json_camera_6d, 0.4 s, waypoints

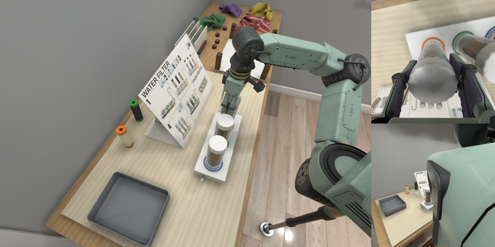R 172 -69 678, 2 59 81, -53 69 -49, 57. Base. Camera 685, -2 -59 -81
{"arm": {"position": [0.172, -0.069, 0.678], "rotation": [0.846, 0.419, -0.330, -0.533, 0.691, -0.489], "gripper": 0.057}, "base": [0.000, 0.000, 0.000]}

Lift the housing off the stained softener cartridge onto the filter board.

{"arm": {"position": [0.176, -0.145, 0.582], "rotation": [0.815, 0.457, -0.355, -0.579, 0.666, -0.471], "gripper": 0.048}, "base": [0.000, 0.000, 0.000]}
